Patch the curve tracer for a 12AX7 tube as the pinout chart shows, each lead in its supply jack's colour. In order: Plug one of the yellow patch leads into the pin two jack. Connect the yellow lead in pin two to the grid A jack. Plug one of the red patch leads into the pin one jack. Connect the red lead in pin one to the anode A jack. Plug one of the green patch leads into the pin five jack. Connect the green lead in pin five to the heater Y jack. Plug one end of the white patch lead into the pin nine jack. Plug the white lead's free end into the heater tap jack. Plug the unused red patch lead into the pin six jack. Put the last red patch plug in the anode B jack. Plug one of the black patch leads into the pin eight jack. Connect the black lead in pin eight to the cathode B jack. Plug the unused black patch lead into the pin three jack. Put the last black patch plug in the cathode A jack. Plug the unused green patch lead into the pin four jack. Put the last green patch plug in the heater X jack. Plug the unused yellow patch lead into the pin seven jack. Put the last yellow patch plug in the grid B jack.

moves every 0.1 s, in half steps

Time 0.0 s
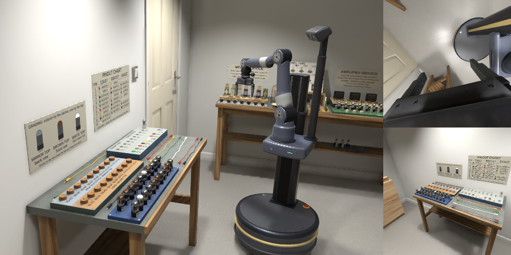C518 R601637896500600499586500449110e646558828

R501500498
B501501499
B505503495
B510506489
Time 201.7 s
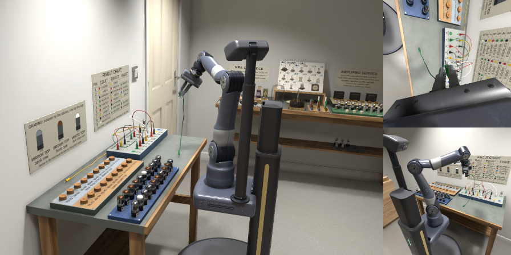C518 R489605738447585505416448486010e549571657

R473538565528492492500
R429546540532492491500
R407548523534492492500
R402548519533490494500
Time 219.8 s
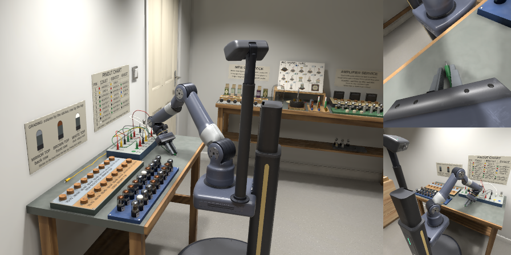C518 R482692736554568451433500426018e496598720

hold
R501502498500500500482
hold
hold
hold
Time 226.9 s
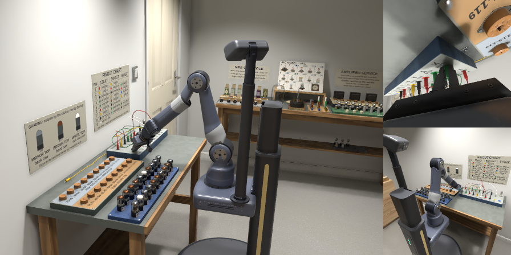C518 R426681719450573547431500428010e511576680

R502500501500500500500
hold
hold
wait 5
R502500501500500500510
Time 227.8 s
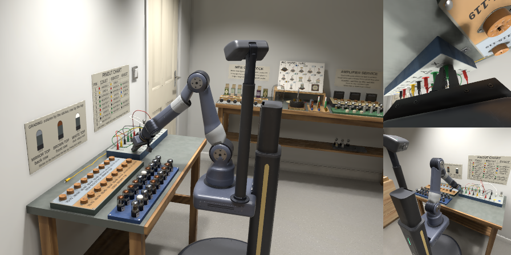C518 R426681719450573547431500428010e511576680

R502500501500500500509
hold
R500498500
hold
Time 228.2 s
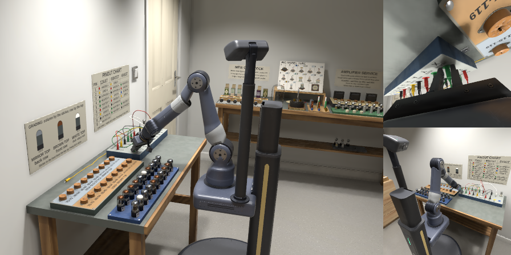C518 R426681719450573547431500428019e511576680

R506490494
R517476485499502497500
R511472472492506498500
R487482460484512499503
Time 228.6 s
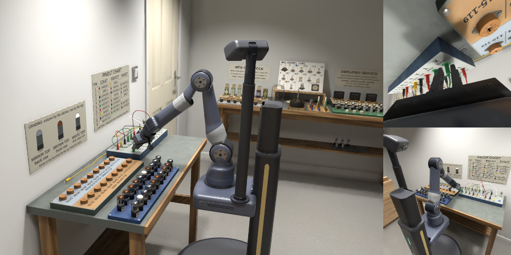C518 R428677715452574546430499429019e516574678

R466492454477516501500
R455500450473520500500
R452502447470522501500
R452502447468522501500
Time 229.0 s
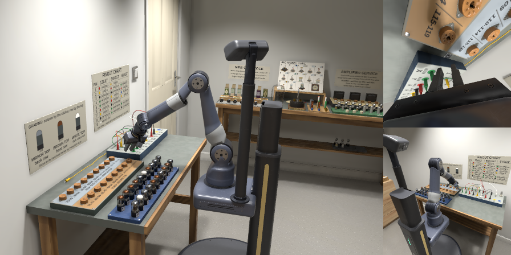C518 R419676704458583537420486442022e510576676

R452500451468522501500
R452502451468522501500
R454502452470522501500
R454500452470520501503
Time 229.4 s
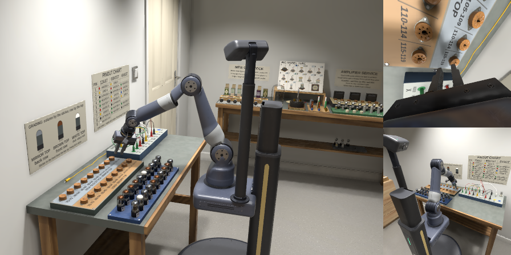C518 R408677693463590524412474461022e502580676

R454500452468520501500
R456500455468522501500
R456500455470522501500
R456500455468522501500
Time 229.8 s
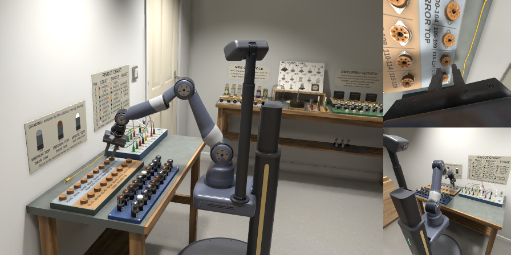C518 R398677682465593508407467483025e494584675

R455500456468522501500
R455500456470522501503
R454500452470522503500
R456500453470520503500
